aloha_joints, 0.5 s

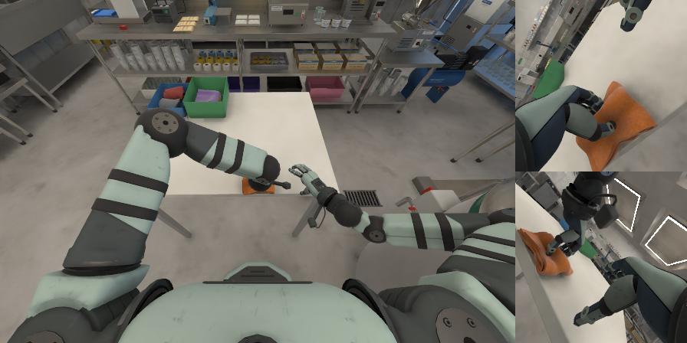R joints 87 67 42 136 -41 30 -122, 442 -144 873, 52 30 -80, 69 40 60, 81, tips 12 -9 103, 18 87 105, 3 87 105, -10 88 102. L joints 106 -3 60 103 70 27 20, 473 -13 826, 1 1 -100, -100 -7 -1, 28, tips 13 -23 103, 17 -62 105, 4 -65 105, -10 -64 102. Torso joints 688. Base. Head 0 56. Camera 125 -2 1409, 56 0 -83, 0 -100 0
[1.845, -0.054, 1.054, 1.791, 1.218, 0.466, 0.355, 0.35, 0.013, -0.023, 0.103, 0.017, -0.062, 0.105, 0.004, -0.065, 0.105, -0.010, -0.064, 0.102, 1.511, 1.172, 0.726, 2.367, -0.721, 0.524, -2.126, 1.00, 0.012, -0.009, 0.103, 0.018, 0.087, 0.105, 0.003, 0.087, 0.105, -0.010, 0.088, 0.102, 0.688, 0.000, 0.000, 0.000, 0.000, 0.976]

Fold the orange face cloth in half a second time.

[1.844, -0.053, 1.052, 1.791, 1.213, 0.467, 0.348, 0.43, 0.013, -0.014, 0.105, 0.018, -0.065, 0.105, 0.004, -0.066, 0.106, -0.010, -0.063, 0.103, 1.512, 1.172, 0.726, 2.367, -0.720, 0.524, -2.125, 1.00, 0.012, -0.009, 0.103, 0.018, 0.087, 0.105, 0.003, 0.087, 0.105, -0.010, 0.088, 0.102, 0.688, 0.000, 0.000, 0.000, 0.000, 0.976]
